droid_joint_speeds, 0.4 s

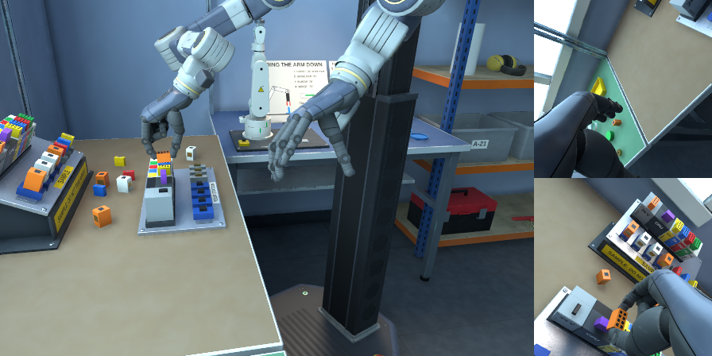R joints 25 59 -94 104 22 -98 95, 459 -68 944, -1 0 -100, 94 -34 -1, 11, tips 15 30 124, 16 66 125, 6 45 63, -10 43 56, -22 42 51. L joints -81 30 116 142 0 -93 -77, 341 280 1003, 15 36 -92, -92 38 0, 96, tips 15 12 123, 21 -106 124, 4 -106 125, -13 -107 122, -28 -104 102. Torso joints 658. Base. Camera 727 716 1244, -52 -75 -40, -83 56 3

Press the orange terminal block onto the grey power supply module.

[-0.43, -0.05, 0.09, -0.49, -0.05, 0.13, 0.13, 1.00, 0.000, 0.000, 0.000, 0.000, 0.000, 0.000, 0.000, 0.000, 0.000, 0.000, 0.000, 0.000, 0.000, 0.000, 0.000, 0.00, 0.00, -0.01, 0.01, -0.01, -0.01, 0.01, 0.00, 0.000, 0.000, 0.000, 0.000, 0.000, 0.000, 0.000, 0.000, 0.000, 0.000, 0.000, 0.000, 0.000, 0.000, 0.000, -0.002, 0.000, 0.000, 0.000]
